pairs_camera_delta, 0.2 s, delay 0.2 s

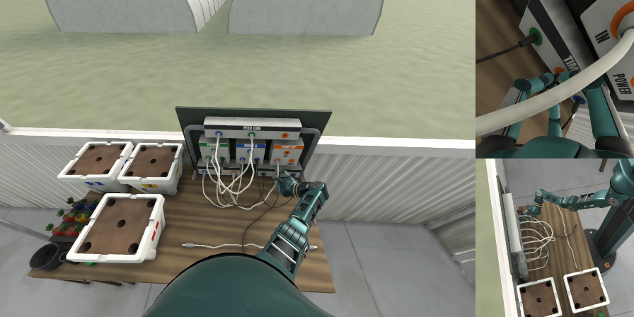R 218 104 868, -14 -24 96, 91 -41 3, 13, tips 0 -11 154, 16 9 152, -13 8 153. Base. Camera 1554, 0 -67 -74

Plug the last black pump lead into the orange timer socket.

position x=+0 y=-8 z=+5 rotation rx=+0.1 ry=+0.1 rz=+0.0 grip=-13 thumb thumb_x=+0 thumb_y=+12 thumb_z=-6 index index_x=+0 index_y=+0 index_z=+0 middle middle_x=+13 middle_y=-9 middle_z=-8 | base forward=+0 left=+0 turn_left=+0.0
